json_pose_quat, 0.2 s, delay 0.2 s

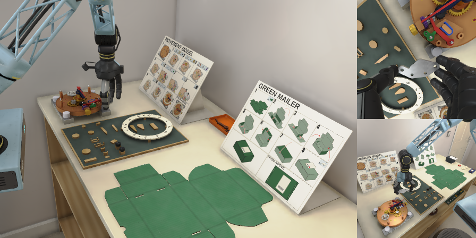R 494 437 104, 0 1 -100, 38 93 1, 81, tips 0 -53 176, 30 52 178, 0 52 178, -30 47 178. Base. Camera 290 -1028 804, 29 83 -47, 95 -31 5
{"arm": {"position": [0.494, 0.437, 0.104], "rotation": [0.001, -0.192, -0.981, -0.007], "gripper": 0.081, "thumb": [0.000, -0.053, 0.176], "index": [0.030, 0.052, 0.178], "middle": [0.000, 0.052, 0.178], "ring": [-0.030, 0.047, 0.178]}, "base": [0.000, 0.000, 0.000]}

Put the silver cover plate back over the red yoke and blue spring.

{"arm": {"position": [0.457, 0.517, 0.104], "rotation": [-0.001, -0.220, -0.976, -0.011], "gripper": 0.066, "thumb": [0.000, -0.046, 0.176], "index": [0.030, 0.046, 0.178], "middle": [0.000, 0.047, 0.178]}}
